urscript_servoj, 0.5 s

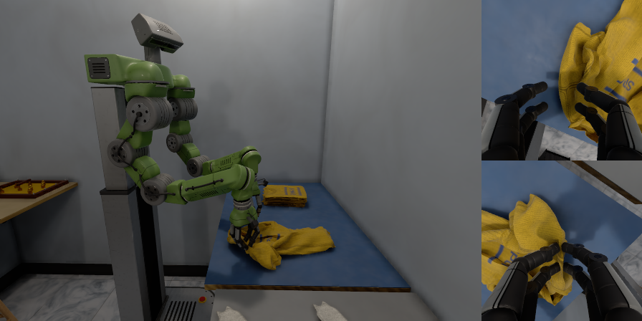R joints 12 -38 65 81 136 135 -91, 394 -238 70, 5 9 -99, -86 -50 -9, 0, tips 18 -9 146, 18 6 147, -18 7 147, -18 -9 147. L joints -32 -12 50 75 121 147 -89, 413 -13 80, 0 0 -100, 47 -88 0, 44, tips 19 30 147, 18 -30 147, -18 -30 146, -18 30 146. Torso joints 719. Base. Camera 408 -1009 563, -3 97 -24, 100 3 -1
servoj([0.2093, -0.6629, 1.1313, 1.4213, 2.3701, 2.3546, -1.5877]) # right
rq_move(255) # right
set_thumb([0.018, -0.009, 0.146]) # right
set_index([0.018, 0.006, 0.147]) # right
set_middle([-0.018, 0.007, 0.147]) # right
set_ring([-0.018, -0.009, 0.147]) # right
servoj([-0.5670, -0.2095, 0.8665, 1.3028, 2.1059, 2.5631, -1.5453]) # left
rq_move(165) # left
set_thumb([0.019, 0.030, 0.147]) # left
set_index([0.018, -0.030, 0.147]) # left
set_middle([-0.018, -0.030, 0.146]) # left
set_ring([-0.018, 0.030, 0.146]) # left
set_torso([0.719])
set_base([0.000, 0.000, 0.0000])

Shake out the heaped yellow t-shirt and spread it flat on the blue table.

servoj([0.2115, -0.6635, 1.1304, 1.4234, 2.3703, 2.3555, -1.5820]) # right
set_thumb([0.018, 0.037, 0.109]) # right
set_index([0.018, -0.048, 0.086]) # right
set_middle([-0.018, -0.049, 0.085]) # right
set_ring([-0.018, 0.049, 0.085]) # right
servoj([-0.5798, -0.1928, 0.7812, 1.3371, 2.1629, 2.4908, -1.4496]) # left
rq_move(181) # left
set_thumb([0.019, 0.025, 0.147]) # left
set_index([0.018, -0.025, 0.147]) # left
set_middle([-0.018, -0.025, 0.146]) # left
set_ring([-0.018, 0.025, 0.147]) # left
set_base([0.000, 0.000, -0.0003])
